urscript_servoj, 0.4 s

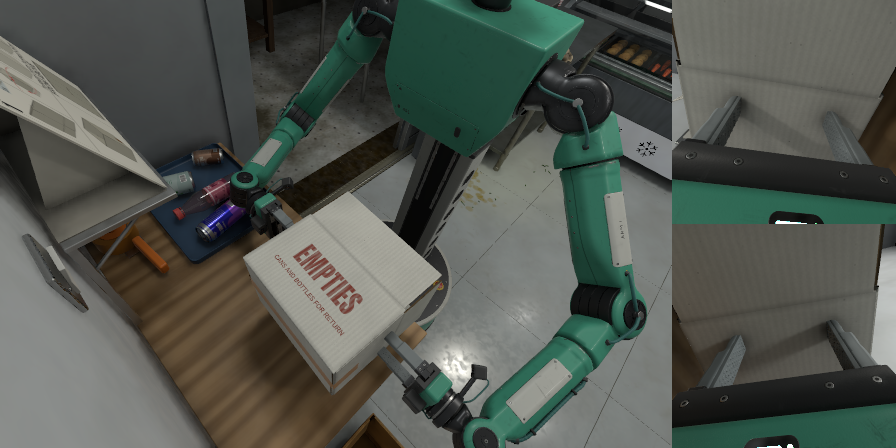R joints 18 24 -28 94 115 -59 14, 551 -38 991, 8 100 1, 7 -1 100, 90. L joints 32 46 -38 73 145 -82 -5, 584 262 989, -7 -100 -1, -7 1 -100, 90. Torso joints 736. Base. Camera 856 300 1667, -48 -37 -79, -69 72 9
servoj([0.3134, 0.4258, -0.4832, 1.6479, 2.0025, -1.0248, 0.2460]) # right
rq_move(47) # right
servoj([0.5541, 0.7948, -0.6700, 1.2679, 2.5272, -1.4397, -0.0794]) # left
rq_move(46) # left
set_torso([0.736])
set_base([0.000, 0.000, 0.0000])

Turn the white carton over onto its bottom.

servoj([0.3597, 0.4837, -0.5899, 1.6365, 2.0942, -0.9676, 0.8220]) # right
servoj([0.5251, 0.8056, -0.6681, 1.2996, 2.5420, -1.4035, 0.5326]) # left
rq_move(47) # left
set_base([0.000, 0.000, -0.0001])
